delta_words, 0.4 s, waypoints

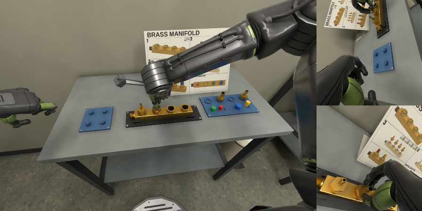R -6 381 360, 1 100 0, 10 0 99, 17, tips 15 31 124, 24 63 125, 7 63 125, -10 41 63, -22 40 57. L -367 325 245, -23 93 30, -80 0 -61, 22, tips 17 -21 106, 17 -73 107, 6 -43 74, -10 -40 66, -21 -39 60. Base. Head -7 47. Camera 1346, 0 74 68, 100 0 0

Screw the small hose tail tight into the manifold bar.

R down 1 near 1 tipnear 1 ccw 44t500500500i500500500m500501500r500500502l500500502 L right 0 open 1t500500500i500500500m500500499r500500500l500500500 B500500500 E500500
